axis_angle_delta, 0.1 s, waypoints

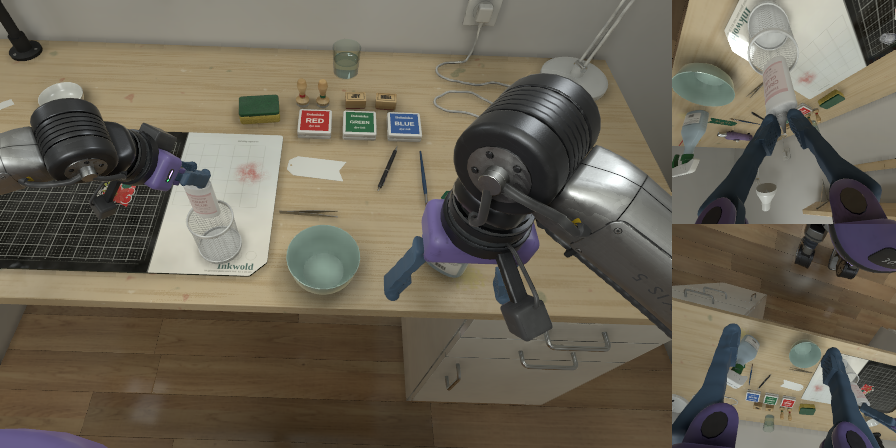R 358 -265 329, 0 0 -100, 0 100 0, 100. L 583 73 223, 49 -30 -82, 52 85 0, 11. Camera 158 -144 740, 55 0 -83, 3 -100 2

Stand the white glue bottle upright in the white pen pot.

left position: 0.0 0.0 -3.0; rotation: -0.16 0.61 0.78 0.8; gripper: 0.0
